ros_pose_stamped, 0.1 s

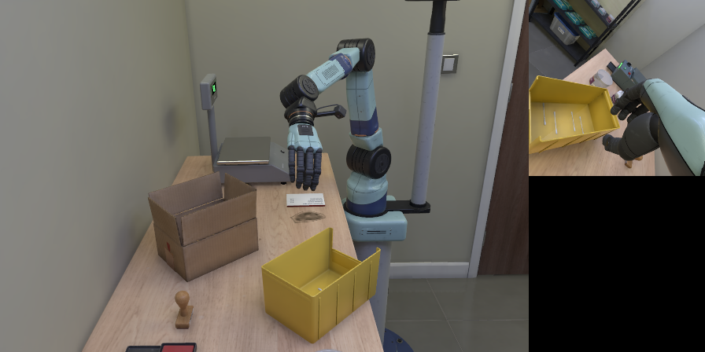R 264 543 256, 9 27 -96, -15 96 25, 31, tips 15 24 124, 21 70 125, 4 70 125, -12 70 122, -27 73 109. Camera 320 1493 682, 4 -92 -39, -100 -3 -4
pose: {position: {x: 0.2639, y: 0.5430, z: 0.2565}, orientation: {x: -0.070, y: 0.987, z: 0.132, w: 0.053}}
gripper: {position: 0.0314}
thumb: {thumb_x: 0.0151, thumb_y: 0.0236, thumb_z: 0.1244}
index: {index_x: 0.0210, index_y: 0.0701, index_z: 0.1255}
middle: {middle_x: 0.0040, middle_y: 0.0698, middle_z: 0.1253}
ring: {ring_x: -0.0125, ring_y: 0.0705, ring_z: 0.1218}
little: {little_x: -0.0275, little_y: 0.0728, little_z: 0.1091}

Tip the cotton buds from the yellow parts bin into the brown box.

pose: {position: {x: 0.2768, y: 0.5610, z: 0.2325}, orientation: {x: -0.167, y: 0.975, z: 0.136, w: 0.062}}
gripper: {position: 0.0316}
thumb: {thumb_x: 0.0152, thumb_y: 0.0233, thumb_z: 0.1246}
index: {index_x: 0.0210, index_y: 0.0703, index_z: 0.1255}
middle: {middle_x: 0.0040, middle_y: 0.0695, middle_z: 0.1254}
ring: {ring_x: -0.0125, ring_y: 0.0712, ring_z: 0.1218}
little: {little_x: -0.0274, little_y: 0.0733, little_z: 0.1094}
